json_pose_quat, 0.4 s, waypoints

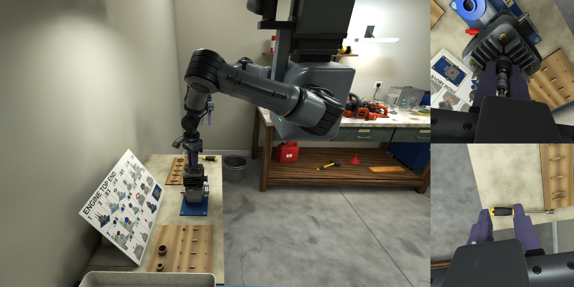R 400 -326 302, -1 26 -97, 100 0 -1, 30. L 441 2 233, 0 0 -100, -62 78 0, 18. Base. Camera 326 835 772, 1 -89 -46, -100 -2 0
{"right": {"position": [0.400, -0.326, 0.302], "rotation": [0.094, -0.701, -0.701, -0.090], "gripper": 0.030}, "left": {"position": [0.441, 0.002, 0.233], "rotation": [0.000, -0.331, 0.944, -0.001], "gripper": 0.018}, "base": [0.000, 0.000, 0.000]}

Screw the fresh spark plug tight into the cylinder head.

{"right": {"position": [0.399, -0.326, 0.302]}, "left": {"position": [0.439, 0.002, 0.233], "rotation": [-0.001, 0.114, 0.993, 0.002], "gripper": 0.010}}
